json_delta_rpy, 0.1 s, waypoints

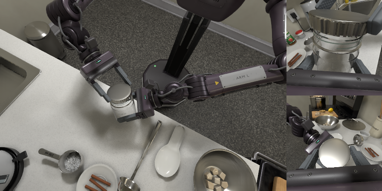R 646 -110 201, 29 88 -39, 96 -25 15, 82. L 676 -86 107, 60 -71 -38, -80 -49 -35, 85. Camera 799 29 652, -36 -12 -92, -47 88 7

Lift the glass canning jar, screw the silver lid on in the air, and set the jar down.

{"right": {"position": {"x": 0.6, "y": 3.0, "z": -4.8}, "rotation": {"roll": 1.5, "pitch": 2.1, "yaw": -6.2}, "grip": 0.65}, "left": {"position": {"x": 0.4, "y": -0.2, "z": -0.5}, "rotation": {"roll": -0.3, "pitch": 0.0, "yaw": 0.3}, "grip": 0.68}}
